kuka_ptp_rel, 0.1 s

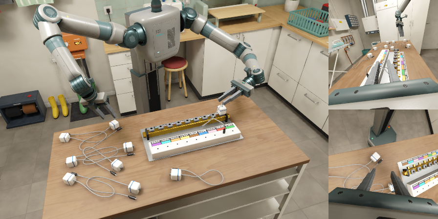R joints 13 121 -53 119 134 -48 32, 288 -543 157, -3 36 -93, 74 63 23, 57. L joints 57 32 -65 83 -48 56 -77, 626 -27 176, -14 -96 -25, -99 15 0, 26. Torso joints 772. Base. Camera 1255 -900 949, -63 47 -62, 63 77 -5

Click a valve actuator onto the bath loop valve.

R: PTP_REL {A1 0.58, A2 -2.49, A3 -3.79, A4 -3.27, A5 4.68, A6 -1.87, A7 -0.45}
L: PTP_REL {A1 -1.69, A2 2.92, A3 -0.32, A4 5.64, A5 -0.69, A6 -2.70, A7 0.78}
